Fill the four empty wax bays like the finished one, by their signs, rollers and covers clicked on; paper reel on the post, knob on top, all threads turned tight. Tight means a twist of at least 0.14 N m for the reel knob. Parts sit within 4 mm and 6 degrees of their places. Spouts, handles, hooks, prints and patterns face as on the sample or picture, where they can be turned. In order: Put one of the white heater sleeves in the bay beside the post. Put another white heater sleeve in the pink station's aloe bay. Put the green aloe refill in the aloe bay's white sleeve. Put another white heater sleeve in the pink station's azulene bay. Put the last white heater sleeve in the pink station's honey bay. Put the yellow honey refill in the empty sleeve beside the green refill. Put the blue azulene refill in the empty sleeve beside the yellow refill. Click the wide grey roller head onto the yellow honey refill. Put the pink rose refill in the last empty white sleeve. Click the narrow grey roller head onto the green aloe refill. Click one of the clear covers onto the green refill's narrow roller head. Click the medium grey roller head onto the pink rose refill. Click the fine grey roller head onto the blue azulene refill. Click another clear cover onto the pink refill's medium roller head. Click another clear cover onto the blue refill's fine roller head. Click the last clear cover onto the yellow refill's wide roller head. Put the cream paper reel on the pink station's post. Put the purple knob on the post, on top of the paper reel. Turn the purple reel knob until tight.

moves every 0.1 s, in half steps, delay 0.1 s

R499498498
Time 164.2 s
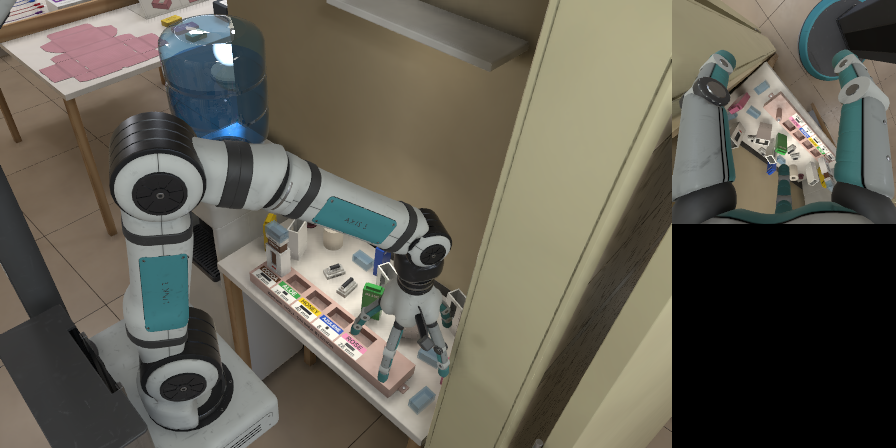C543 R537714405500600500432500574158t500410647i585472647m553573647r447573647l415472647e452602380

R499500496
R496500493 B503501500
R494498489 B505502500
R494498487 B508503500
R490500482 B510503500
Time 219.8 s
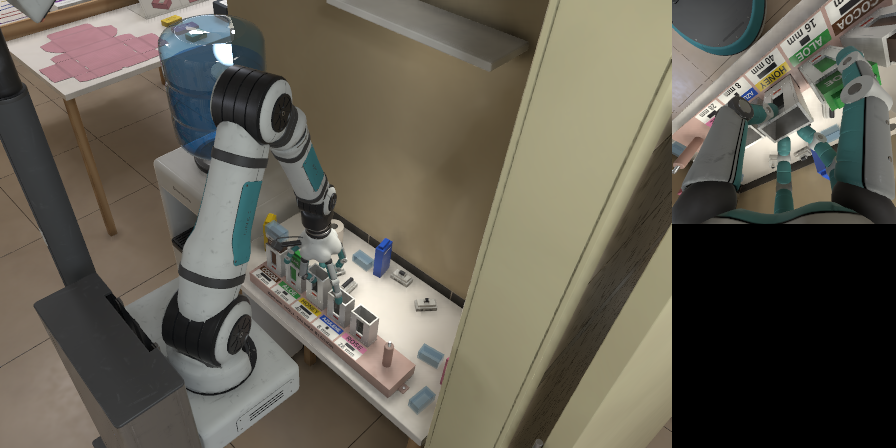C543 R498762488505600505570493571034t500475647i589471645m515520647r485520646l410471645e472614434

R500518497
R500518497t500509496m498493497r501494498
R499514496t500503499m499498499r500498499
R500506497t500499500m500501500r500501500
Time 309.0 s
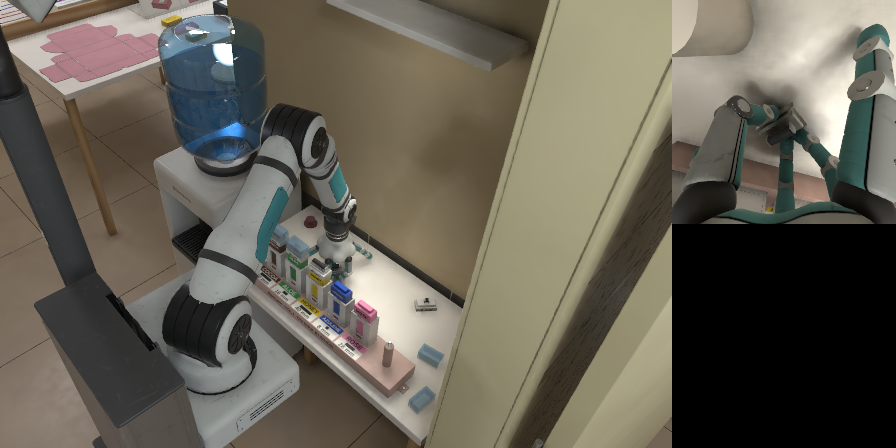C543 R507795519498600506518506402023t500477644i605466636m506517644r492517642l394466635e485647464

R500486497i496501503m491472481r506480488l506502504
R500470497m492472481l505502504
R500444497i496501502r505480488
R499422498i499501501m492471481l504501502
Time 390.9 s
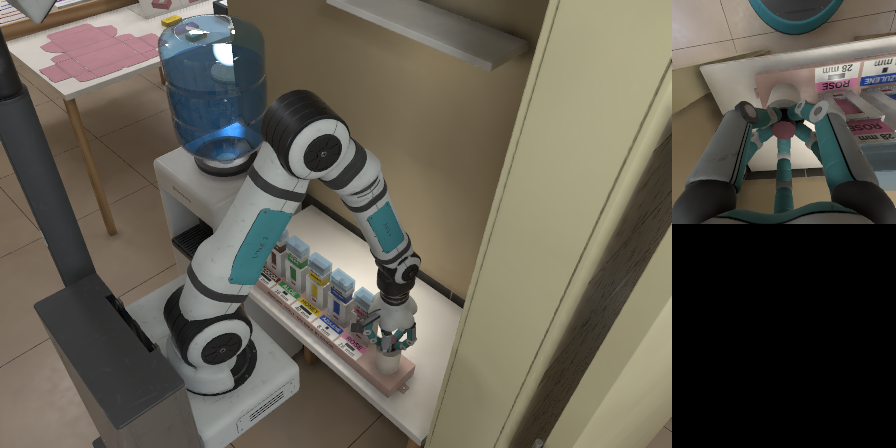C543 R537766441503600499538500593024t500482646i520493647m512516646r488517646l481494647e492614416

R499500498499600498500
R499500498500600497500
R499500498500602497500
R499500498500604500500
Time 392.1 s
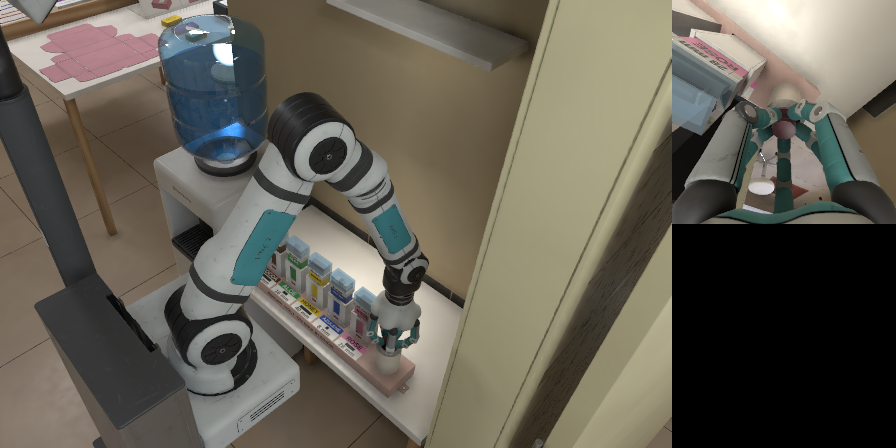C543 R538766441497600500527501404024t500482646i520493647m512516646r488517646l481494647e494615416

R499500498498608501500t501516491
R499500498498606501500t501516491
R497500500498600501500t501509496i483504491m494490495r506490495l512502495
R497500500501586502500t500501500i498500500m500499500r501499500l501500500
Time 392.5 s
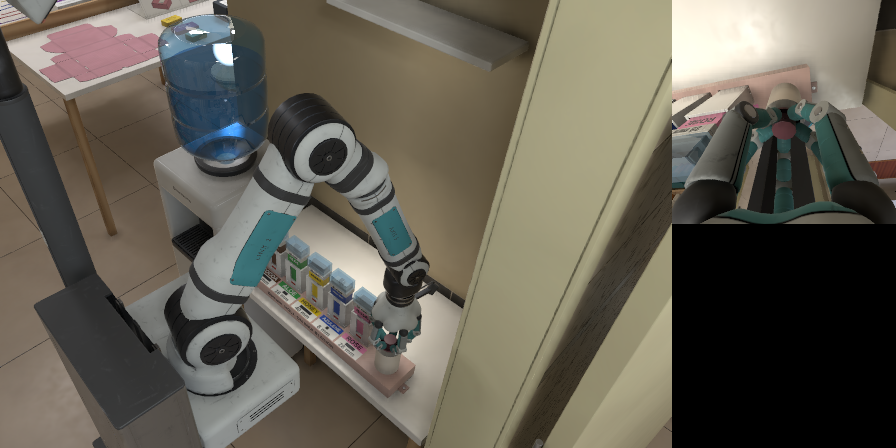C543 R538766441497600502457500410024t500482646i520493647m512516646r487517646l481494646e494615415

R497500500501562502500t500499500i501500500m501500500r500501500l499500500
R499502498501530502500i501500500m500501500
R499502498t500500499r499500499l499500499
R499502498500500500500t500499500i502500500m500501500r499500500l499499500
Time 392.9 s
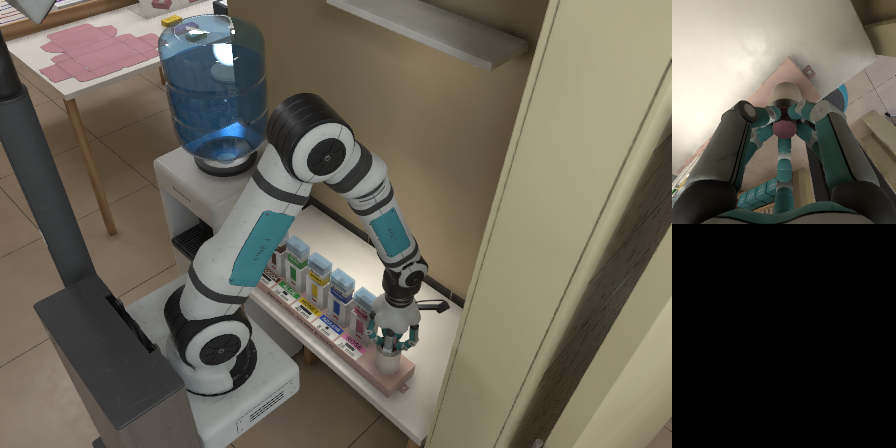C543 R538766441498600503420500440027t500480647i521493647m514517646r487519647l479494647e494615415

Rt500496500i505499500m502504500r496503500l496498500
Rt500492499i508498499m504507500r495506500l494498500
Rm505509501r496505500l495498500
Rt500496500i503499500m505509502r499502500l497499500
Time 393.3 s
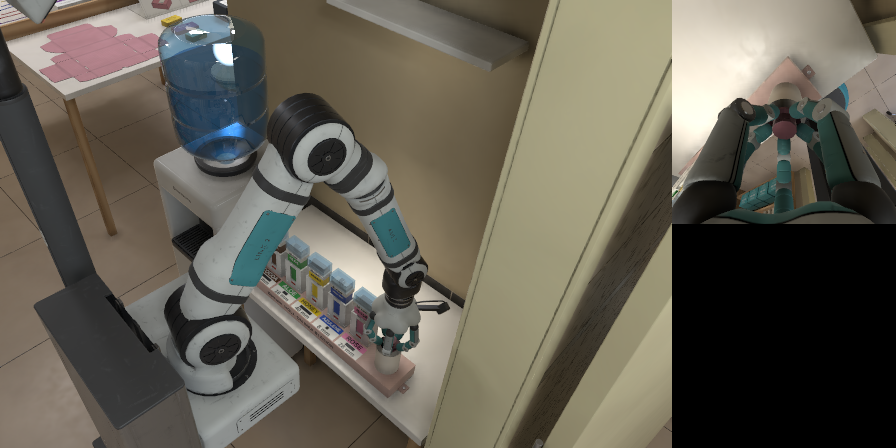C543 R538766441498600503420500440033t500476647i525492647m514518645r485521646l476492647e494615415

R499492498501500502500i499500500m502503501r501499500
R499478496507500505500m499499500
R498474494512488505500t500501500m498497500
R498482494513466503500
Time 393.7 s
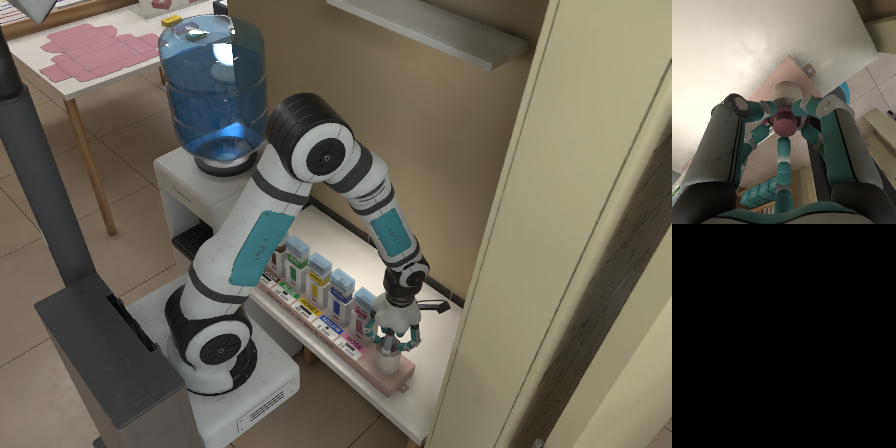C543 R538763441496600506421501439041t500472647i527491646m518524647r484522646l474491647e492613413

R500490497510442500500
R502494499507422496500
R500498497506408492500
R499500498507400489500
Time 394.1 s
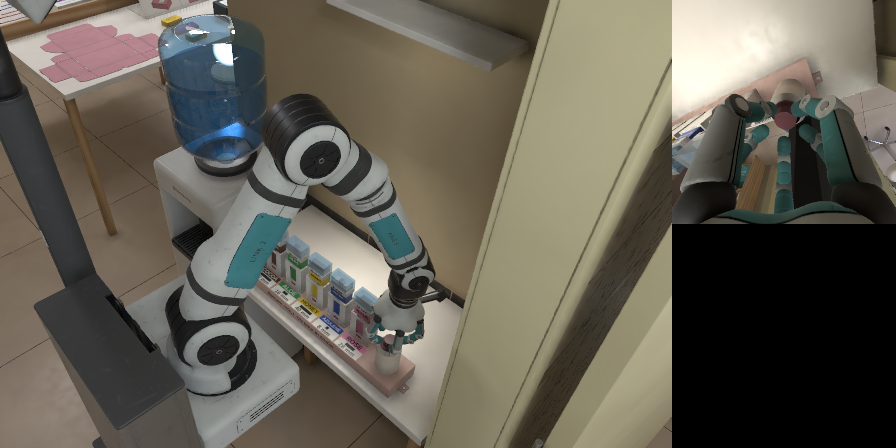C543 R537761441493599510459506409039t500473647i526491646m517523647r484522646l474491647e492613411

R499498498508396491500
R499498498508396491500
R500498497508396488500
R499500498508396488500
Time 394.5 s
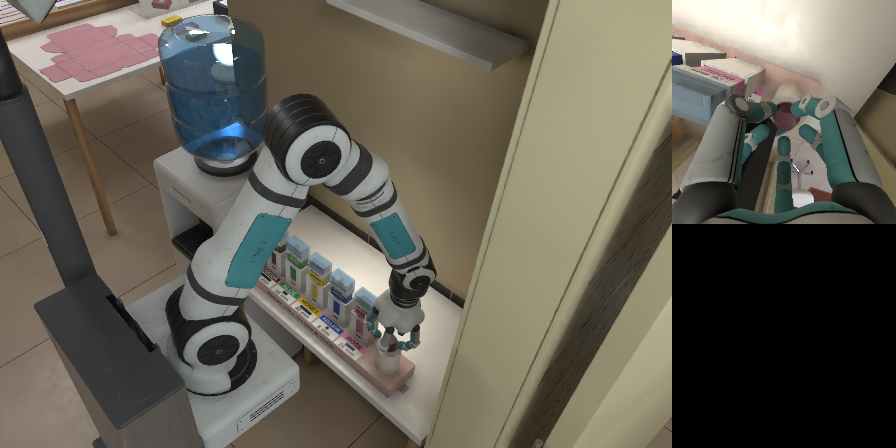C543 R537762441493599510536512408039t500473647i526491646m517523647r484522646l474491647e492613411

R497498497508396491500
R497498497508396491500
R500498497507396489500
R499500498507396489500
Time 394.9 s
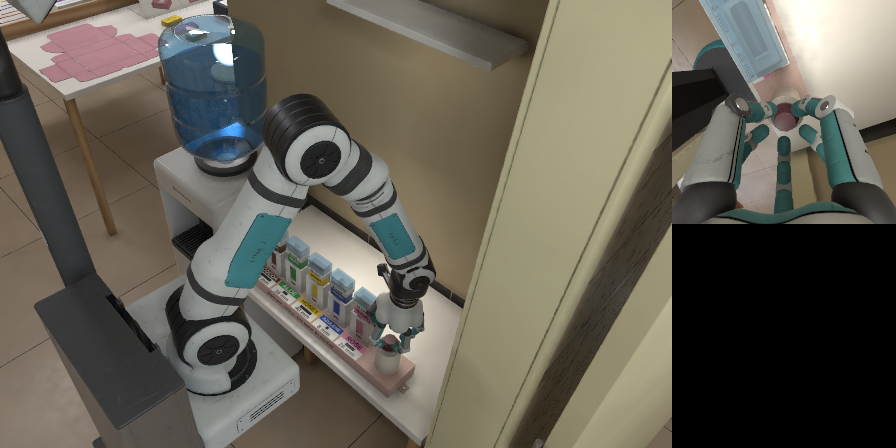C543 R537761441493599510588511453039t500473647i526491646m517523647r484522646l474491647e493613411

R499498498507396489500
R499498498508396491500
R499498498508396491500
R500500497508396488500
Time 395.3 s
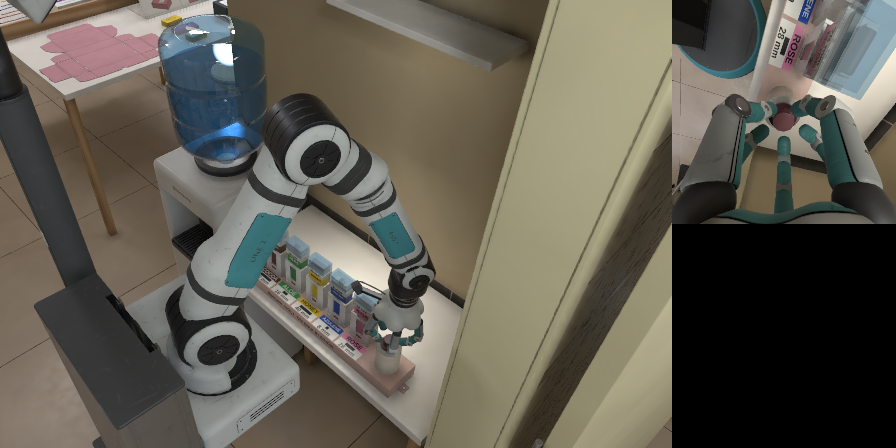C543 R537761441493599510595504531039t500473647i526491646m517523647r484522646l474491647e492613412

R500498497508396488500
R499498498507396489500
R499498498507396489500
R499500498507398489500
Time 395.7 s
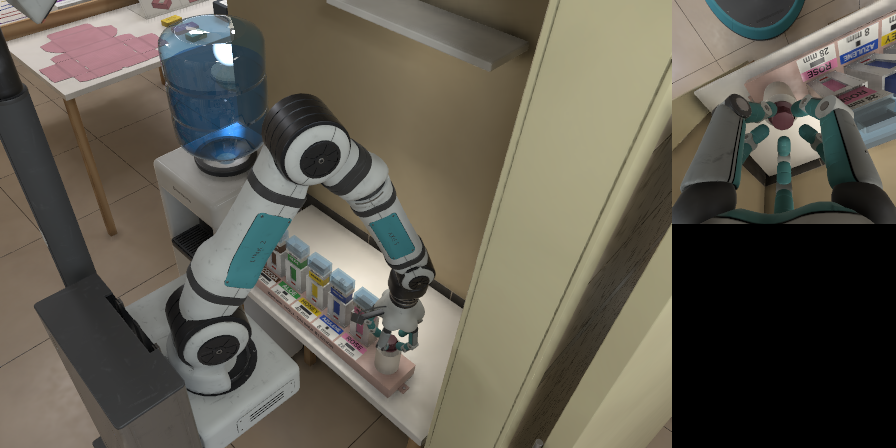C543 R538761441493599510535493593039t500473647i526491646m517523647r484522646l474491647e492613412

R499498498508400491500
R497498497508400491500
R499498496507400489500
R499498498507402489500
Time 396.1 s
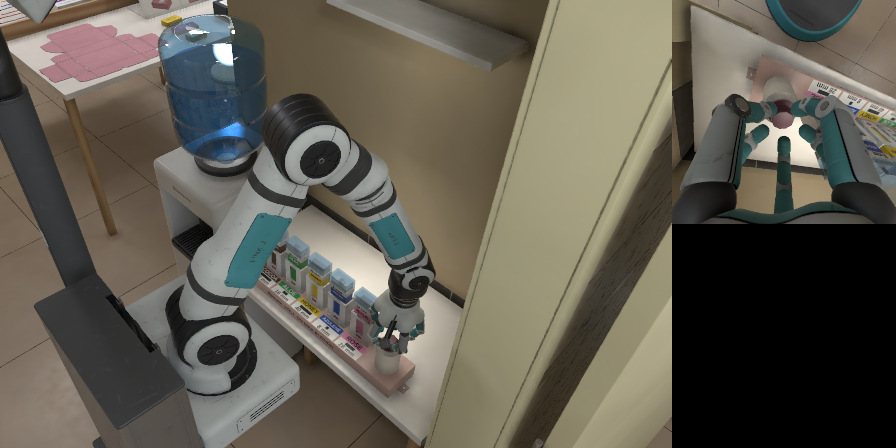C543 R537761441493599510468488594039t500473647i526491646m517523647r484522646l474491647e492613411

R499498498507402489500
R499500498507400489500
R499504498504396489500
R499508498500394487500t500502500i499501500m499499500r501499500l502501500
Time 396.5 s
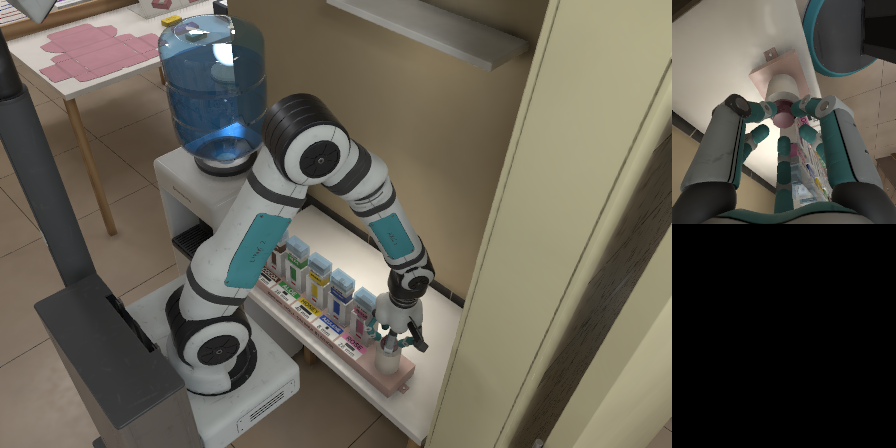C543 R537762441494599510412490546039t500473647i526491646m517523647r484522646l474491647e492613411

R497512500493406485500t500505500i496502500m497496500r503496500l505502500
R496516501487426485500
R498510501490458490500t500505500i496501500m497496500r503496500l505501500
R500502500497486497500t500505500i495501500m497496500r503496500l505501500
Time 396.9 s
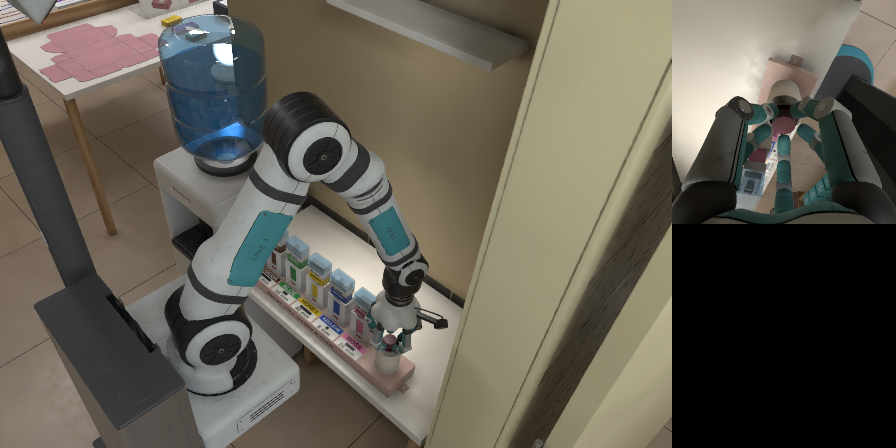C543 R537764441499600502403500477032t500476647i524493646m515520647r486520646l477493647e492614415

R500500497500498500500t500499500m497496500r503496500l505501500
Rt500498500i499500500m500499500r501498500l505502500
Rt500505498i496501498m497496497r503496497l505502497
Rt500512495i487504493m492488492r508489492l513505492
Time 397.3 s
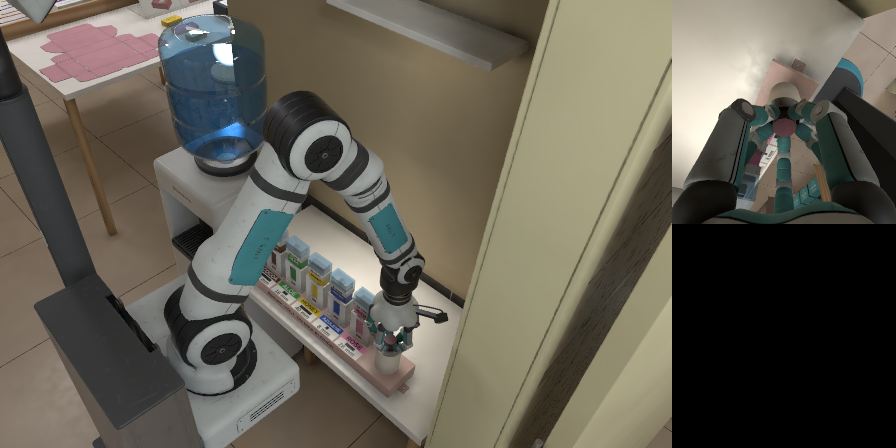C543 R537765441500600500404500471028t500477647i521493647m513518647r487517647l480493648e493614416

R500498497500504500500t500517492i479507488m487482488r513483488l520507487
R499498496500524500500t500514493i481506489m488483489r511484489l519506489
R497496497500548500500i482506489r511484489
R497496497500572500500t500514493m488484489l519506489
